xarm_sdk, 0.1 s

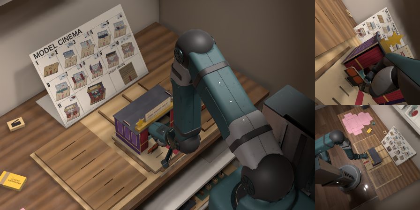R -35 -473 70, -24 -23 -94, 5 -97 22, 0, tips 15 40 124, 16 53 125, 7 45 62. Base. Camera 669 324 1380, -45 -52 -73, -75 66 0
arm.set_servo_cartesian([-35.1, -472.9, 69.8, 166.6, 14.0, -0.5])
arm.set_gripper_position(0)
arm.move_thumb(15.2, 39.8, 124.0)
arm.move_index(16.4, 53.3, 125.2)
arm.move_middle(6.6, 45.0, 62.4)
base.move(0.0, 0.0, 0.0)

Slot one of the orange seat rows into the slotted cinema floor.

arm.set_servo_cartesian([-34.5, -472.4, 69.7, 166.2, 14.3, -0.1])
arm.move_thumb(16.1, 47.0, 121.7)
arm.move_index(17.3, 46.2, 122.7)
arm.move_middle(6.6, 44.9, 62.2)
base.move(0.2, 0.0, 0.0)
